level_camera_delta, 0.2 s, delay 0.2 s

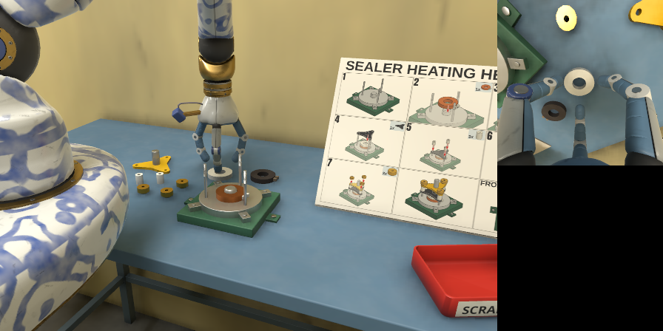R -66 365 891, 0 100 0, 4 0 100, 60, tips 0 -38 146, 33 19 146, -33 19 146. Base. Camera 404, 0 39 92, 100 0 0

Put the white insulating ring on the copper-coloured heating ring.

R501508499500500500499t500500500i500500500m500500500 B500500500
